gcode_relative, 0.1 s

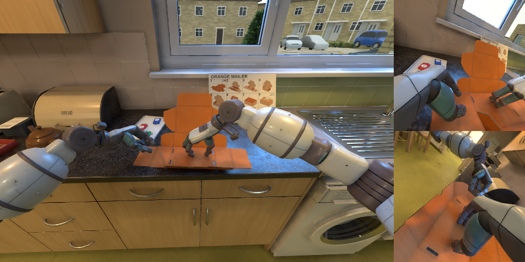R 739 -10 24, 15 1 -99, 1 100 1, 46, tips 20 25 153, 29 89 154, 6 94 155. L 747 210 60, -2 -77 -64, -100 3 -1, 13, tips 22 -34 153, 23 -81 155, 9 -54 93. Base. Head 0 34. Camera 222 1 490, 83 0 -56, 0 -100 0

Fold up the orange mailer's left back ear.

T1 G91 G1 X0.0 Y0.0 Z0.0 A0.0 B0.0 C0.0 S48.5
T2 G91 G1 X18.8 Y1.9 Z-6.6 A-0.1 B0.1 C-0.2 S13.2
